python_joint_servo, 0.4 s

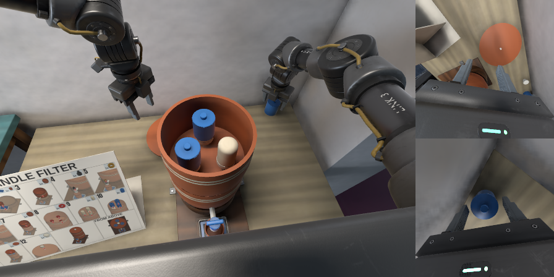R joints 81 18 -127 38 -53 13 -13, 685 -376 58, 14 -14 -98, -71 -71 0, 76. L joints 114 11 -128 97 -55 20 -134, 540 130 262, 0 0 -100, 79 -62 0, 54. Torso joints 734. Base. Head -7 57. Camera 119 -9 716, 54 -7 -84, -13 -99 0
right.servo_j([1.407, 0.308, -2.225, 0.670, -0.920, 0.219, -0.226])
right.gripper.move(0.076)
left.servo_j([1.998, 0.196, -2.229, 1.700, -0.955, 0.343, -2.335])
left.gripper.move(0.054)
torso.move(0.734)
base.move(0.000, 0.000, 0.000)
head.move(-0.131, 1.000)

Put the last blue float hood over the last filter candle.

right.servo_j([1.407, 0.311, -2.222, 0.671, -0.917, 0.224, -0.228])
right.gripper.move(0.052)
